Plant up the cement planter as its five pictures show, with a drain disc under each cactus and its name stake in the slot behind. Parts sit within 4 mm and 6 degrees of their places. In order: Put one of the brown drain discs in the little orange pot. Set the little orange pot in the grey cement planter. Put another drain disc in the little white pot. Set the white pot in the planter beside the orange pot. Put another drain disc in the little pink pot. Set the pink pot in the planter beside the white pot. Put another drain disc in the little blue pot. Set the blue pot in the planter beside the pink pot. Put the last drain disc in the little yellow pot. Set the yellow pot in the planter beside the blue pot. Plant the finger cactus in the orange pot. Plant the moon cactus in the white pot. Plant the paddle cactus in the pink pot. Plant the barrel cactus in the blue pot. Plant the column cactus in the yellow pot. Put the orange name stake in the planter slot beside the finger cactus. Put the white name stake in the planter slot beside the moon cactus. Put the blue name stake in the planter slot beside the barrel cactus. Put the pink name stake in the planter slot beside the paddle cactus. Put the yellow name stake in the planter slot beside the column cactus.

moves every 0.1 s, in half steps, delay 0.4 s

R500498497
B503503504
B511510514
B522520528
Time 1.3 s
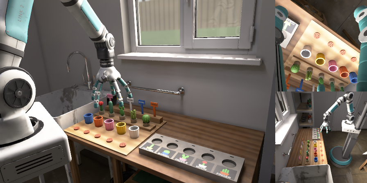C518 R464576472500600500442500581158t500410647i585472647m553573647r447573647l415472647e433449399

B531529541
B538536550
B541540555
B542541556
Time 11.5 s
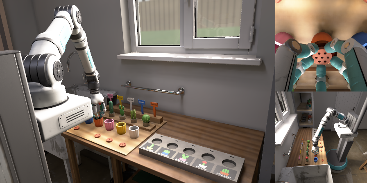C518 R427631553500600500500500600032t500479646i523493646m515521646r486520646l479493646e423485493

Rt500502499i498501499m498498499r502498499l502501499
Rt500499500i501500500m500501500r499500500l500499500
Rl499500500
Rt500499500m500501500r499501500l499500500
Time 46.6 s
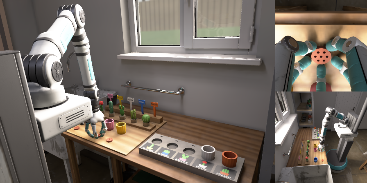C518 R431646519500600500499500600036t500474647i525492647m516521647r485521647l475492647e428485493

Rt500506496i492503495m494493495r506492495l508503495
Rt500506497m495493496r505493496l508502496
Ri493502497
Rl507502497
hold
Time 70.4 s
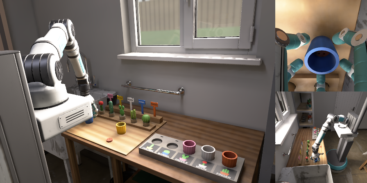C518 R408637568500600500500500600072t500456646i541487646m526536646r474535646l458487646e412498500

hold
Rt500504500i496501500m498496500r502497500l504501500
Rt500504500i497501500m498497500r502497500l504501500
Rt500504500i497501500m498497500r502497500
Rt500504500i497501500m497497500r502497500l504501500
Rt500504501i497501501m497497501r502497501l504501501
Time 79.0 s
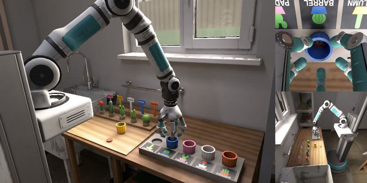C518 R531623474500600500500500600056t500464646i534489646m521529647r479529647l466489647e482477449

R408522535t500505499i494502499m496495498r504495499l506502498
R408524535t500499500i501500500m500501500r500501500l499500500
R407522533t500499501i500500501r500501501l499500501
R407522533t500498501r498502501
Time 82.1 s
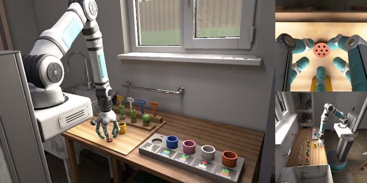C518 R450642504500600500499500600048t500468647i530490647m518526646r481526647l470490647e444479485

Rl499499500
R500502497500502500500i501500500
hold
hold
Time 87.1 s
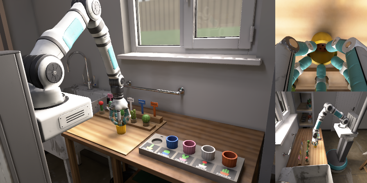C518 R466632526500600500500500600040t500473647i526492647m517523647r484523647l474492646e447478483

Rr498502500l497499500
hold
hold
R500500497
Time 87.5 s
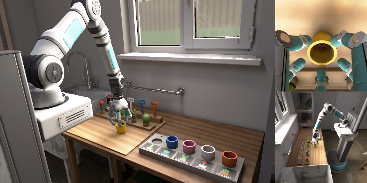C518 R466632526500600500500500600066t500459647i539488647m524533647r476533647l461488646e447478483

R500512497
R499522499
R500524500
R501520499
R500510497
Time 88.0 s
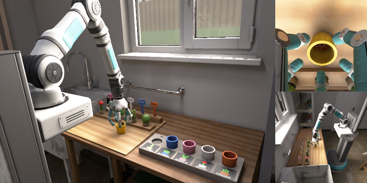C518 R466632526500600500500500600072t500456647i542487647m526536647r474535647l459487647e447478483

hold
R500498497
hold
Rt500503500i498500500m499498500r501498500l501500500
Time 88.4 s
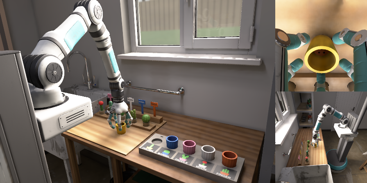C518 R466637526500600500500500600072t500456647i542487647m526536647r474535647l459487647e448482485

Rt500506500i495501500m497496500r503496500l505501500
Rm497496500
Rt500506500i495502500m497496500r503496500l505502500
Rt500506500i495502500m497496500r503496500l504502500
Rt500506500i495502500m497496500r503496500l504502500
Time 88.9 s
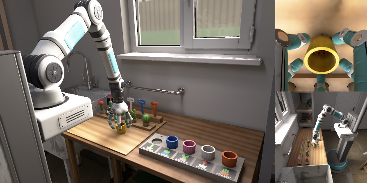C518 R466637526500600500500500600070t500458647i541487647m525535647r474535647l459487647e448482486

Rt500506500i495502500m497496500r503496500l505502500
Rt500501500i495502500m499498500r502498500l505501500
Ri500500499m500500499r501500499l505501500
Rt500504499i496501499m498497499r503497499l502501500
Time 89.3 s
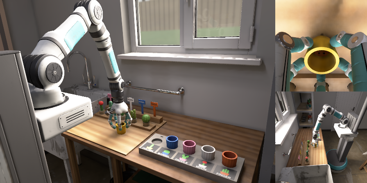C518 R466637526500600500500500600057t500465647i535489647m522530647r478530647l465489646e448482486

Rt500509497i491503497m494491497r506491497l507502497
Rt500513495i484505494m490486494r509486494l512504494
R500494497t500513494i483505493m489485493r510485493l515504493
R504478496r511486493
R511460488l513504494
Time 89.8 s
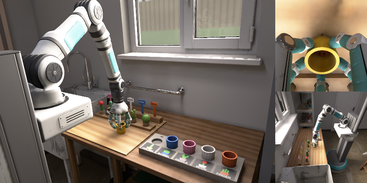C518 R466637526500600500500500600055t500467647i534489647m521530647r479529647l468490647e448482485

R533460470
R558470452
R571480441
R575484436
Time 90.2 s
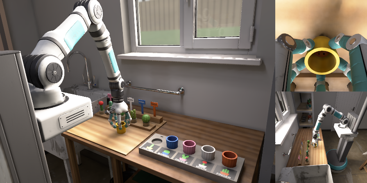C518 R466636525500600500500500600052t500468647i532490646m520528647r479528647l470490646e448481485

R575486436
R575486436
R574486438
R574486438
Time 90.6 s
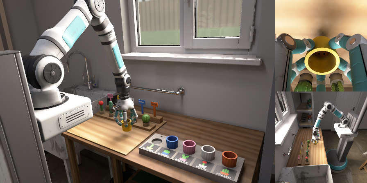C518 R477629517500600500500500600052t500468646i532490646m520528647r479528647l469490646e454475477

R575486436
R574488438
R568492441
R560498447
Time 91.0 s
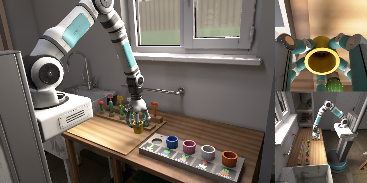C518 R494626503500600500500500600052t500468646i532490646m520528647r479528647l469490646e463473468

R538512467
R514524488
R501518499
hold
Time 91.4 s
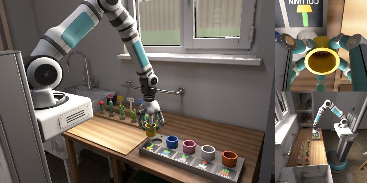C518 R510624490499600500500500600051t500468646i532490646m520528647r479528647l469490646e471473459

hold
hold
Rt500512495r512487493l513505495
R499498499500498500500
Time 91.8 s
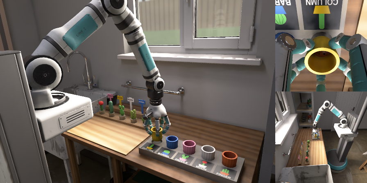C518 R516628486500600500500500600051t500468646i532490646m520528647r479528647l469490646e476476457

R499500499
R497506497
R498510496
R500514497
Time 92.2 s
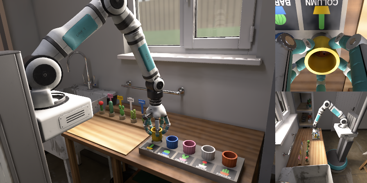C518 R515628486500600500500500600052t500468646i532490646m520528647r479528647l469490646e476476458

R499516499
R499516499
R500512500
R499510499
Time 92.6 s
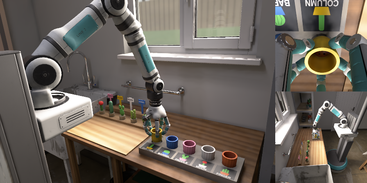C518 R515630486500600500499500600052t500468646i532490646m521528647r480528647l469491646e476477458

R499508499
hold
hold
Rt500509497i487504495m492489495r508490495l510503496
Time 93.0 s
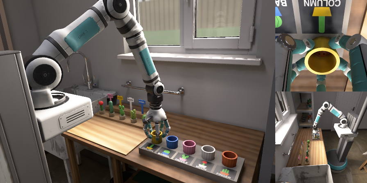C518 R515634486500600500499500600052t500468646i532490646m521528647r480528647l469491646e478480459

Rt500503499i496501499m497496499r503497499l503501499
R500500497t500499500i501500500m500501500r500501500l499500500
hold
R499500499t500499500m500501500r500501500
Ri501500500m501500500l499500500
Rt500497500i503499500m502502500r498502500l497499500
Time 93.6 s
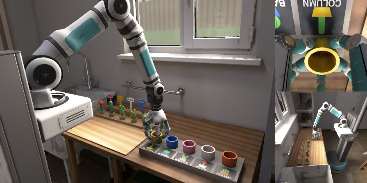C518 R515635486500600500499500600053t500468647i533490647m521528647r479529647l469490646e478481459

Rt500493500i506498500m504505500r496505500l493498500
Ri504498500m503504500l495498501
Rm501502500r498502500
Rm499499500r500499500
hold
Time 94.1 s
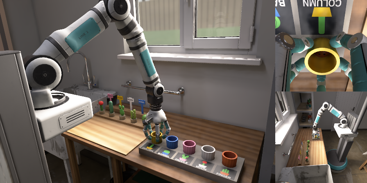C518 R515635486500600500499500600058t500465647i536489647m523531647r478531647l466490646e478481460

hold
R499474499t500504500i496501500m498497500r502497500l504501500
R499448501t500506500i495502500m496496500r503496500l506501500
R493424510i495502500m496496500r503496500l506502500
R485414525500502500500t500504500i495502500m497496500r503496500
R475424551500508500500t500504498i495501498m497496498r503496498l505502498
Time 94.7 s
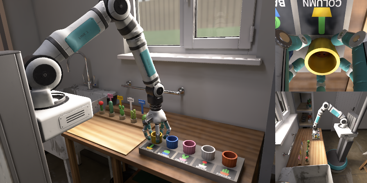C518 R515635486500600500499500600065t500459647i539488647m524533647r476533647l462488647e478481460

R463446575500512500500t500502500i498500500m499498500r501499500l501500500
R458470589500514500500i499500500r501499500
R457486594500514500500
R454494594501514501500
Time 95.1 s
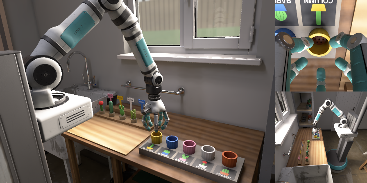C518 R514620489500600500500500600054t500465647i534489647m520528647r479529647l468490647e471470456

R454496594501512501500
R454496594501512501500
R456496595501514501500
R456496595501514501500
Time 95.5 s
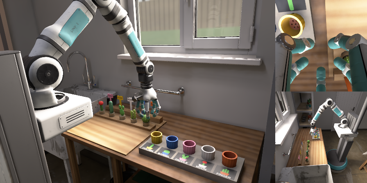C518 R505612507501600500510500599050t500467647i531490647m519527647r480527646l469490647e462468463

R456496592500512500500
R458500587501512499500
R463508578503512500500
R478520548
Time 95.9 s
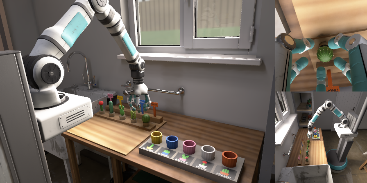C518 R495612529500600500520500598050t500467647i531490647m519527647r480527646l469490647e456473473

R493530513501502501500
R500522497
R501506496
hold
